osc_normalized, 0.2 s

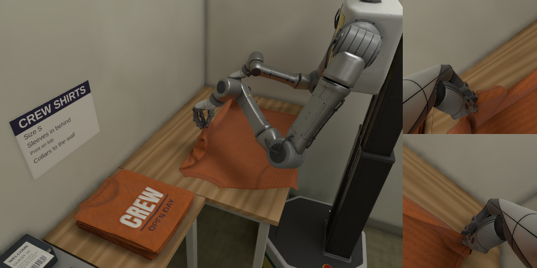R 584 -295 78, 0 0 -100, 100 -6 0, 0, tips 17 41 135, 26 55 136, 6 52 135, -11 51 132. L 584 157 137, 0 0 -100, -100 5 0, 0, tips 17 -40 135, 26 -53 135, 7 -53 136, -11 -52 132. Base. Camera 172 1205 854, 31 -76 -56, -93 -37 0

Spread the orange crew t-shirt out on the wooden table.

[0.000, 0.000, 0.000, 0.000, 0.000, 0.000, 1.00, 0.000, 0.000, 0.000, 0.000, 0.000, 0.000, 0.000, 0.000, 0.000, 0.000, 0.000, 0.000, 0.000, 0.000, 0.000, 0.000, 0.000, 0.000, 1.00, 0.000, 0.000, 0.000, 0.000, 0.000, 0.000, 0.000, 0.000, 0.000, 0.000, 0.000, 0.000, 0.000, 0.000, 0.000]
